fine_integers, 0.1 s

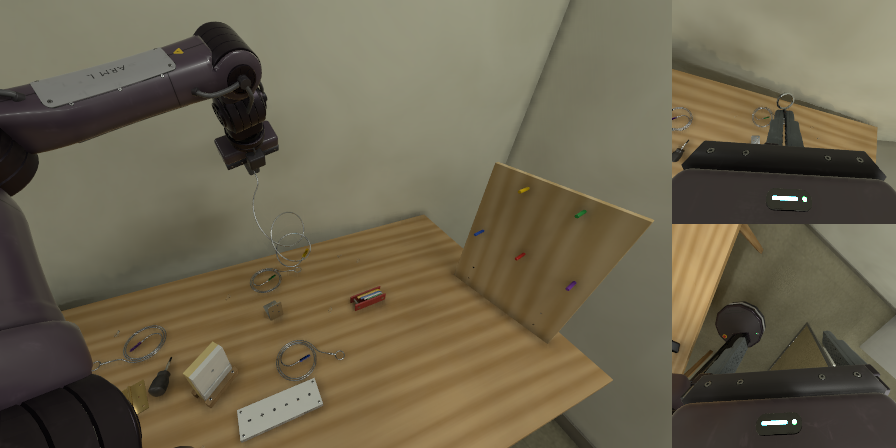R 344 -522 1258, 0 0 -100, 0 -100 0, 110. L 564 487 1174, 42 43 -80, 84 -51 17, 3. Base. Head 28 37. Camera 135 41 1461, 70 37 -61, 47 -88 0
34443,-52161,125794,-31398,14,44,11000,56356,48671,117416,-24277,-14608,-9209,317,0,0,0,4891,6471

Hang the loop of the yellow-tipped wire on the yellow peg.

34346,-52333,125766,-31408,8,46,11000,56214,48532,117578,-24280,-14657,-9336,23,2890,-3179,-621,4889,6471
